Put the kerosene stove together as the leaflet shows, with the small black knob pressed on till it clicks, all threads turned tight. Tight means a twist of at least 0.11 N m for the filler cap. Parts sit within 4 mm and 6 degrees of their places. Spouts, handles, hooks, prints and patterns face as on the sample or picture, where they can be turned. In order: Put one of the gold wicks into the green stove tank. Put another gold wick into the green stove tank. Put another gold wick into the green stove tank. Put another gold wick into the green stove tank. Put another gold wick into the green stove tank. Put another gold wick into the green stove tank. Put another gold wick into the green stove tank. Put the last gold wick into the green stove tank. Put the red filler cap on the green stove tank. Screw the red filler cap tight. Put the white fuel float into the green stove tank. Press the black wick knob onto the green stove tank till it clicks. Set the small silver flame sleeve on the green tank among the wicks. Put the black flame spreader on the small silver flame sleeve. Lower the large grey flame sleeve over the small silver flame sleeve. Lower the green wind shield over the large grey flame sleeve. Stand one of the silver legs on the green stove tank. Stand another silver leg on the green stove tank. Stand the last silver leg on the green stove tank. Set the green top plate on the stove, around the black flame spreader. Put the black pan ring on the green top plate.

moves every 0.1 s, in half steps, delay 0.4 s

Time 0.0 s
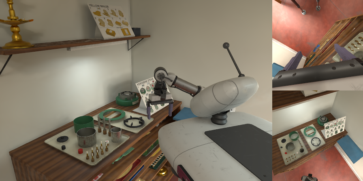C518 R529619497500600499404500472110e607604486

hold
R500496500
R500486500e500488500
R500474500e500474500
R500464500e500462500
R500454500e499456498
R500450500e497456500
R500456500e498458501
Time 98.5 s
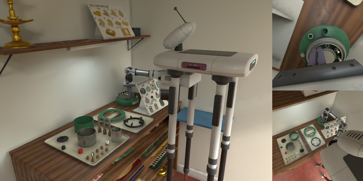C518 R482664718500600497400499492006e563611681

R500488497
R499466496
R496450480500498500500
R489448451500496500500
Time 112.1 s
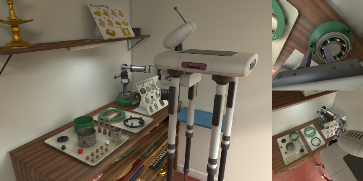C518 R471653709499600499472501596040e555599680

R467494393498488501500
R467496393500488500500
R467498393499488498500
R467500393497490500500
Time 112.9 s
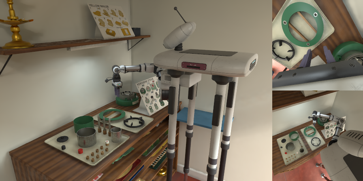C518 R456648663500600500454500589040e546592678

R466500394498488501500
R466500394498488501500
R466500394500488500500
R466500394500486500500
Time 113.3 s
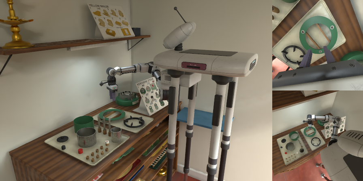C518 R449648640500600500447500585040e533590675

R466500391500484500500
R467500393498484501500
R467500393498484501500
R467498393500482500500
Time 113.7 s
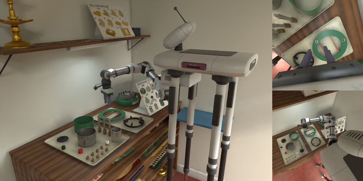C518 R441648617500600500440500580040e517588669

R467498393500480500500
R469500392500480500500
R470502393498480501500
R469504394498480501500
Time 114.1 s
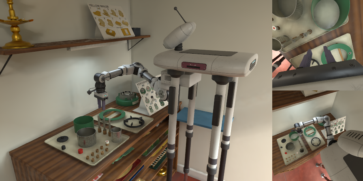C518 R433648594500600500430500572040e500587659

R469506394500482500500
R470510393501484502500
R470516393500484503500
R470522396498486501500
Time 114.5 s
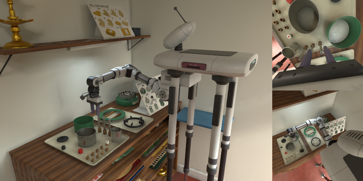C518 R426648571500600500420500560040e484588643

R471530398500490500500
R472542402
R475556410498500501500
R478572426498510501500
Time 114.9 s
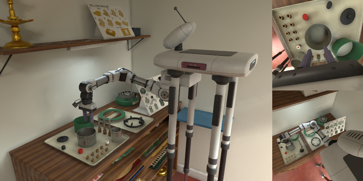C518 R419651548500600500413500550040e472591624

R482586446500520503500
R489582467500522503500
R495564486498518501500
R499540496498512501500
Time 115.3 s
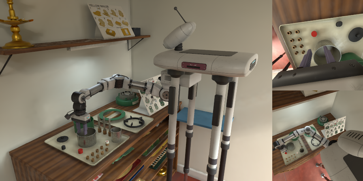C518 R413661527500600500412501548040e465598603

R498518501
hold
hold
R500514500499494498500
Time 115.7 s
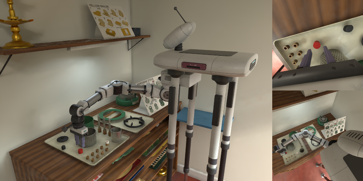C518 R411677521500600500420500560040e463607594

R502528499500490497500
R502532499500492497500
R502524499
R501514502
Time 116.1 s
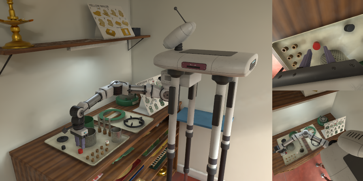C518 R411678521499600500420500560040e462608594

R500504500
hold
hold
R500500500500500500460
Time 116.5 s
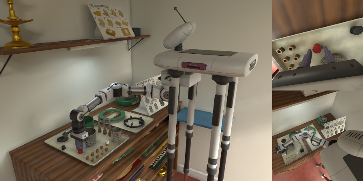C518 R412684521501600500418501557040e462611593

hold
hold
hold
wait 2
R500496500
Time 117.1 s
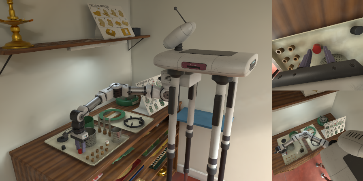C518 R411685521501600500418501557034e462612593

R501472502500496500500
R503444503500492500500
R505418509500488500500
R509402519500484500500
R518398532500486500500
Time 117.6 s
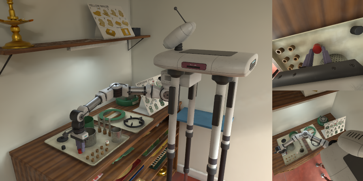C518 R411684521501600500418501557028e462611593

R525404547500490500500
R533418562
R539434575
R544450586500506497500
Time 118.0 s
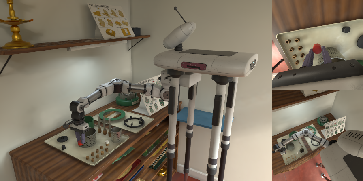C518 R413668523500600499413501549028e463603597

R548464594500512497500
R547478599502514499500
R549488601502514499500
R547494602499516498500
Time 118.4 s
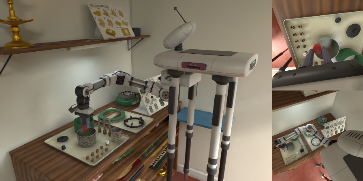C518 R420650535500600499411500545028e468592612

R546498604499518498500
R544502605500518497500
R541504605500518497500
R539504605502518499500
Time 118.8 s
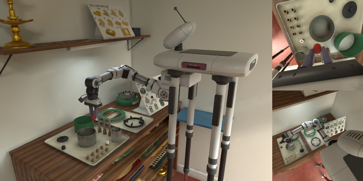C518 R430644556500600500415500553028e478586632

R539504605502518499500
R537504606500516500500e583512568
R537504606500516500500
R536504607502516499500
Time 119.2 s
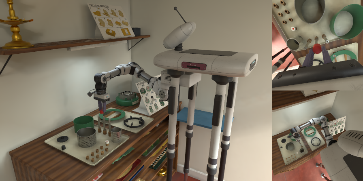C518 R440643579500600499423501564028e493585651

R533504607502516499500
R533504607499516498500
R533504607499516498500
R533504607502516499500
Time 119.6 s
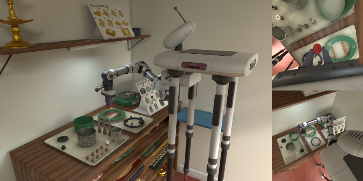C518 R449644601500600499432501573028e512586666

R530504607503514500500
R530504607500514500500
R531504608500514500500
R533504607502514499500
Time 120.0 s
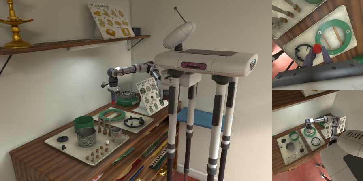C518 R456645625500600498441502581028e531589675

R534504606502514499500
R534504606500514500500
R536504607500514500500
R539504605502514499500
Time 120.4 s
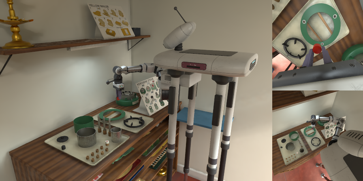C518 R463646648500600498450501587028e548592678

R540504603502512499500
R543506603503512500500
R546508604501512502500
R549508601500512500500
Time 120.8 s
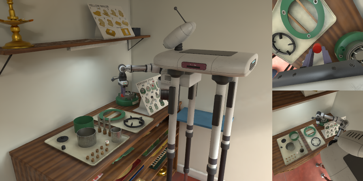C518 R471647671500600498460502591028e560594678

R550510600502512499500
R552514595502512499500
R553518594500512500500
R554528589500512500500
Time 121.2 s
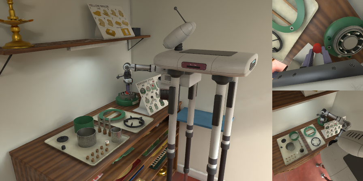C518 R481648693500600499468501595028e569597678

R549538577502512499500
R531540550503508500500
R515538524503506500500
R505524506
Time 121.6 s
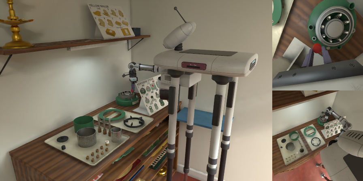C518 R493651714500600498477502597028e573599677

R500508500500500500500
hold
hold
hold
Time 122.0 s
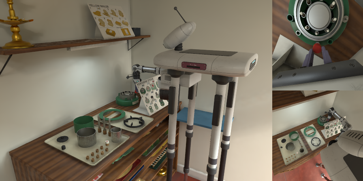C518 R500660726500600499484501599028e575604678

Re495470497
Re493450492
Re492446491
R501498502e491448489
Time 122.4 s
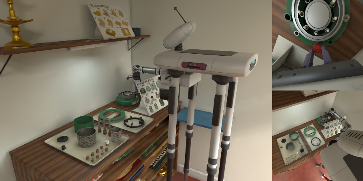C518 R500661726500600499484501599028e575604678

Re493468492
hold
hold
hold
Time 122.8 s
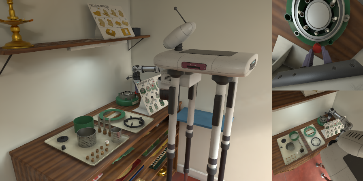C518 R500661726500600499484501599028e574596677

R500514497
R500526497
R499528498
R500522500
R500520500
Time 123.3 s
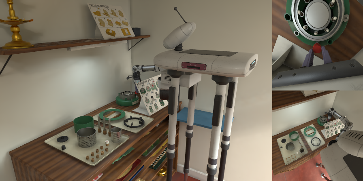C518 R500660726500600499484501599028e573592676

R500518500
R500518500
R500516500
R500510500
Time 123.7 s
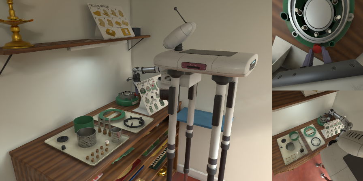C518 R500666726500600499484501599028e573595676

hold
hold
R499504498500528500500
R499504496501558502500
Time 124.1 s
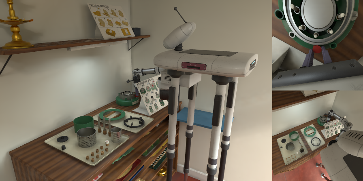C518 R500669726500600499484501599028e573596677

R499504496501570502500
R497504497500570500500
R497504497500570500500
R497504497500566500500
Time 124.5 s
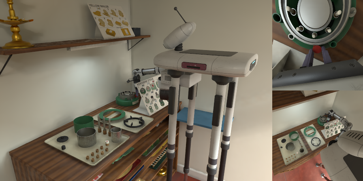C518 R500669726500600499498501600028e573596677

R497504497500542500500
hold
hold
hold
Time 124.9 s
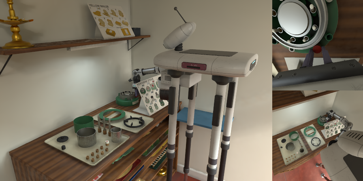C518 R500670725499600499548501588028e573594676

R498504501500500500510
R498504501500500500506
hold
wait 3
R500490500500492500500
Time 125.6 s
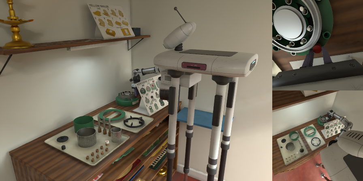C518 R500670725499600499558501581028e573593676

R500476500500476500500
R497468503500446500500
R494468505500410500500
R491478505500416500500
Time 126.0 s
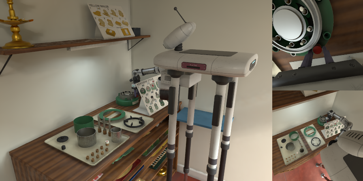C518 R500670725499600499557501582034e573593676

R495490504500456500500
R500498500
hold
hold
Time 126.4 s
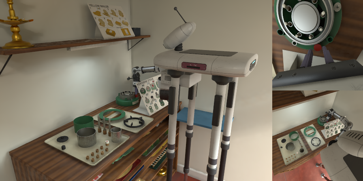C518 R499664726499600499513501599034e573592676

hold
R500500500500464500466
R500500500500428500500
R500500500500414500500
R498500501500412500500
